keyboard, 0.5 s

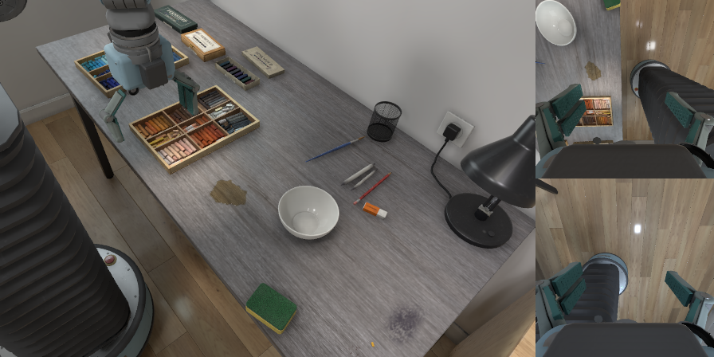R -487 667 34, 0 100 0, -77 0 -64, 120. L -169 446 493, 1 100 -2, -77 -1 -64, 120. Camera 1567, 4 76 65, 100 -5 0

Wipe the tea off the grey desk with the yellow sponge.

L> d75 r23 s17 k14 l8
